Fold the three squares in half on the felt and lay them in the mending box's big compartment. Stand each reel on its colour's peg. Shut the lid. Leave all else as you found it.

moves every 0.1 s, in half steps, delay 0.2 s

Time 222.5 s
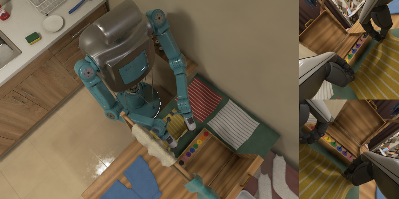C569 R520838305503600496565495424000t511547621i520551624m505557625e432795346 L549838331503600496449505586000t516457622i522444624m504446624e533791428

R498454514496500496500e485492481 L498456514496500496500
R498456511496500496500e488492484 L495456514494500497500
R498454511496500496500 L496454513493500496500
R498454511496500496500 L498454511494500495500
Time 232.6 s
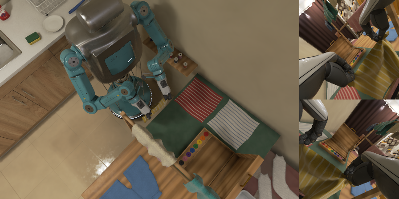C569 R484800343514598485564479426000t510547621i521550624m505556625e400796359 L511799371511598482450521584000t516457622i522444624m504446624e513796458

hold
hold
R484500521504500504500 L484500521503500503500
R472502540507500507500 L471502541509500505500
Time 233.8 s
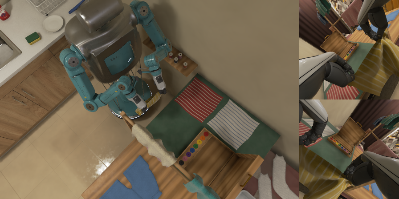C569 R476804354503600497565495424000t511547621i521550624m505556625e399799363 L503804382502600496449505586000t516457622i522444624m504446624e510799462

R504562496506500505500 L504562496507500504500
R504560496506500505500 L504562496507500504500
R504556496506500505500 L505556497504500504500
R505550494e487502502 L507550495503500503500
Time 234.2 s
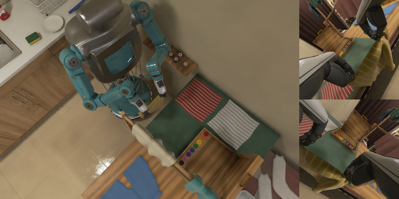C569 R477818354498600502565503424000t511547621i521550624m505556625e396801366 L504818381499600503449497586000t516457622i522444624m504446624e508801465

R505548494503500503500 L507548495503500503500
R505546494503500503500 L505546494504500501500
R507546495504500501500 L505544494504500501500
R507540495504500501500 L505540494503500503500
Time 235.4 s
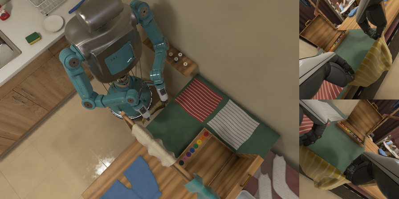C569 R479834352495600507565509424000t510547621i521550624m505556625e394802368 L506835379496600507450491586000t516457622i522444624m504446624e506803467

hold
hold
hold
hold
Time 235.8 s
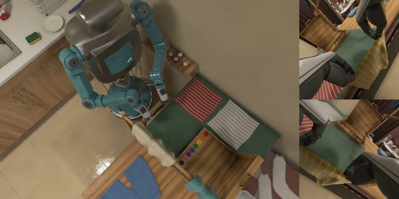C569 R479834352495600507565509424000t511547621i521550624m505556625e394802368 L506835379496600507450491586000t516457622i522444624m504446624e506803467

hold
hold
hold
hold
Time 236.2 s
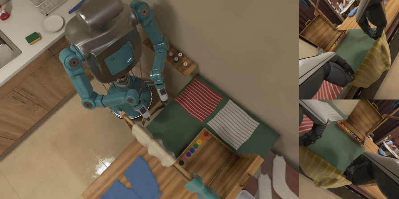C569 R479834352495600507565509424000t510547621i521550624m505556625e394802368 L506835379496600507450491586000t516457622i522444624m504446624e506803467

hold
hold
hold
hold
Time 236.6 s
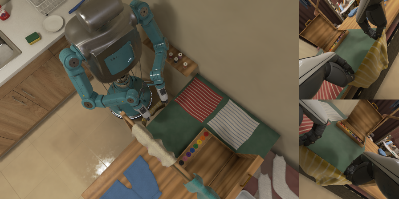C569 R479834352495600507565509424000t511547621i521550624m505556625e394802368 L506835379496600507450491586000t516457622i522444624m504446624e506803467

R507510493 L507510493
R513520485 L515520486e508496491
R517524481 L519524482e508494488
R519520479 L520522480e505494486
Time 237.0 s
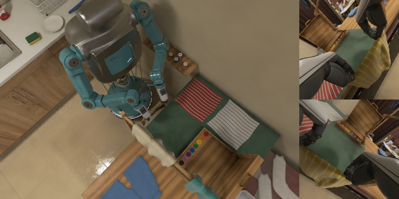C569 R480836351495600507565509424000t510547621i521550624m505556625e395802368 L507836378496600507450491586000t516457622i522444624m504446624e507802466

R519514479 L519516479
R520512480 L520512480
R523508480499500499500 L522506479499498499500
R523504478497500497500 L524504479497500497500
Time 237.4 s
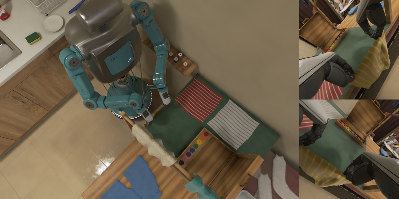C569 R484840346494600507565509424000t510547621i521550624m505556625e399801367 L511840374496600508450491586000t516457622i522444624m504446624e507801463

R523502478496500496500 L524502479494500497500
R524502476496500496500 L526502477
R526502477497500497500 L526502477496500499500
R527502476497500497500 L526502477496500496500
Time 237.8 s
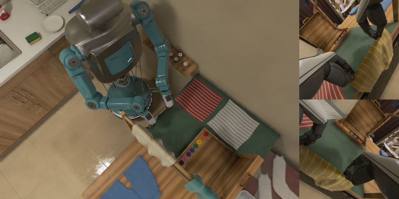C569 R489841341496600505565506424000t510547621i521550624m505556625e403799366 L517841369497600505449494586000t516457622i522444624m504446624e508799460

R524500476496500496500 L527500476496500496500
R524500476496500496500 L526500475494500497500
R524500476496500496500 L524502476
R526502477496500496500 L526500477497500497500
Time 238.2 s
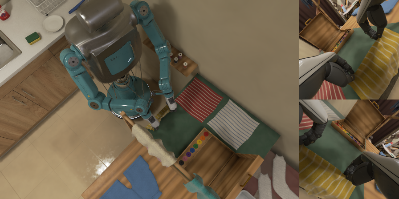C569 R494841336498600502565503424000t510547621i521550624m505556625e407797365 L522841364499600502449497586000t516457622i522444624m504446624e510798456

R526500477496500496500 L524500479496500496500
R524500479494500495500 L524500479491500495500
R523498478494500495500 L524500479491500495500
R523500478494500495500 L524500479493500496500
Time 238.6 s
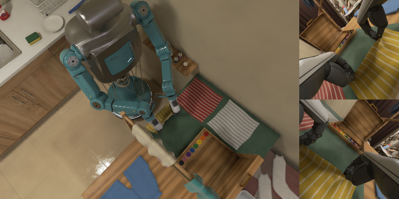C569 R500842331501600499565499424000t510547621i521550624m505556625e412795364 L527842359501600499449501586000t516457622i522444624m504446624e510796453

R523500478494500495500 L524500479493500496500
R524500479493500493500 L524500479493500496500
R524500479493502493500 L524500479493500496500
R524498479494500495500 L524498479494500495500
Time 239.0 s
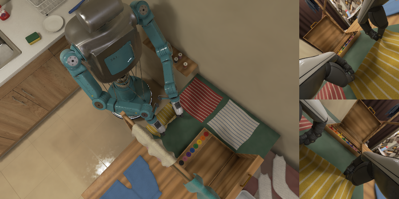C569 R506842326505600494565492424000t510547621i521550624m505556625e416793364 L533842353504600493450508586000t516457622i522444624m504446624e511794450

R523498478494500495500 L524498479494500495500
R522500479494500495500 L523500478493500496500
R523500480493500493500 L523500478491500495500
R522500479493500493500 L523500480491500495500
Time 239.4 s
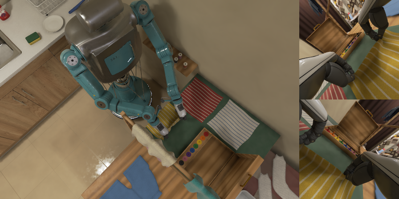C569 R511841321509599490564486425000t510547621i521550624m505556625e420790364 L538841348507599488450514585000t516457622i522444624m504446624e511792447

R523498478494500495500 L523500480493500496500
R523498480494500495500 L520498480494500497500
R514500488 L514500488
L505500497499500499500
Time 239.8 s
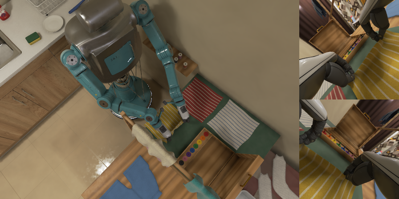C569 R516841316513598485564480426000t510547621i521550624m505556625e425786364 L543841344510598483450519585000t516457622i522444624m504446624e511789443

hold
hold
L500500500
hold
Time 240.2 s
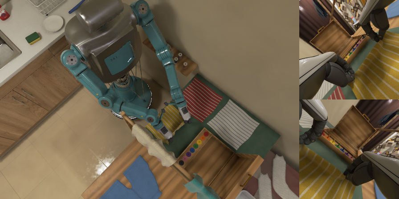C569 R516841316514598485564480426000t510547621i521550624m505556625e426786364 L543841343510598482451520585000t516457622i522444624m504446624e511789443

hold
R510500492496500496500 L510500492494500497500
R519500485491500492500 L520500486490500493500
R520500483491500492500e520482499 L522500485488498492500
R516500488491500492500e515484498 L518500486490498493500
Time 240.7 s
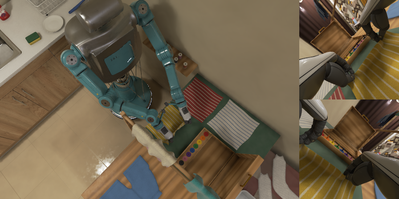C569 R519841313517597481563474427000t510547621i521550624m505556625e428785364 L546841341513597478451526583000t516457622i522444624m504446624e511788442

R512500489488502492500e511490499 L514500491490500493500
R510502492488502492500 L511500494488500492500
R505500494490500491500 L507502498488500492500
R503498497491500492500 L503500500490500493500
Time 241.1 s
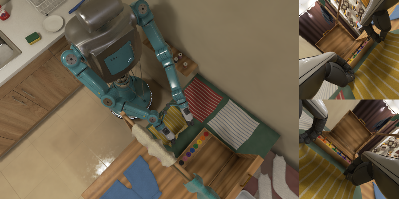C569 R522841311521594474561466428000t510547621i521550624m505556625e431783364 L549841339517594471452534581000t516457622i522444624m504446624e510788441

R499496499497500497500e492500490 L499496501497500497500
R497492503503500503500e491496484 L497490503503500503500
R493484505506500505500e483500482 L496484504507500504500
R490480508506500505500 L492482509507500504500
